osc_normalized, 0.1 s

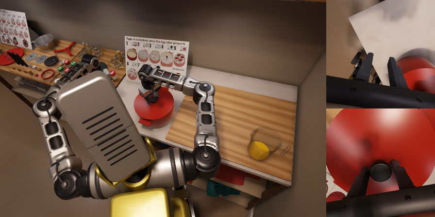R 510 -58 132, 0 0 -100, -54 84 0, 47. L 570 184 203, 0 0 -100, 42 -91 0, 30. Base. Camera -163 -129 964, 59 2 -81, -12 -99 -12

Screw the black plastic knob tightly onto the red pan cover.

[0.001, -0.002, 0.000, 0.000, 0.000, 0.000, 0.14, 0.000, 0.000, 0.000, 0.000, 0.000, 0.000, 0.45, 0.000, 0.000, 0.000]
